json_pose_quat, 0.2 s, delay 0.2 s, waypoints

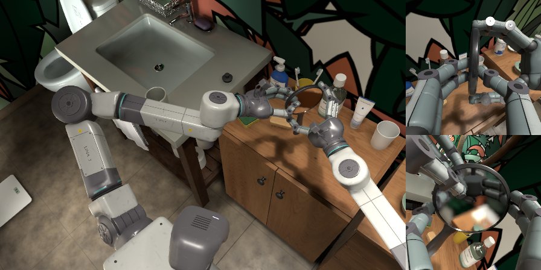R 685 92 369, 50 86 0, 64 -37 67, 111, tips 0 -67 145, 12 61 147, -12 60 147. L 658 119 380, 82 -47 -31, -50 -87 1, 6, tips 0 12 145, 12 -12 146, -12 -11 146. Camera 136 -139 1092, 33 44 -83, 68 -72 -12
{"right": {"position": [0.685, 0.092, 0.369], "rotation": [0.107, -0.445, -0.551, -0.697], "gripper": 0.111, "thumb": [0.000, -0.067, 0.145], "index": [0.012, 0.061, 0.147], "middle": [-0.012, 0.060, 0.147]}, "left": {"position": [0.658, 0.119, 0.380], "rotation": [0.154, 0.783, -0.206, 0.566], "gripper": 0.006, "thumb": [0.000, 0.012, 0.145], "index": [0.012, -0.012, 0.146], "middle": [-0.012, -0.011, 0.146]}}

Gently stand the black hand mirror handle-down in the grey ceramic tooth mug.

{"right": {"position": [0.686, 0.092, 0.370], "rotation": [0.107, -0.445, -0.552, -0.697], "gripper": 0.126, "thumb": [0.000, -0.074, 0.146], "index": [0.012, 0.072, 0.147], "middle": [-0.012, 0.072, 0.147]}, "left": {"position": [0.658, 0.119, 0.381], "rotation": [0.151, 0.783, -0.210, 0.566], "gripper": 0.000, "thumb": [0.000, -0.006, 0.136], "index": [0.012, 0.003, 0.140], "middle": [-0.012, 0.003, 0.140]}}
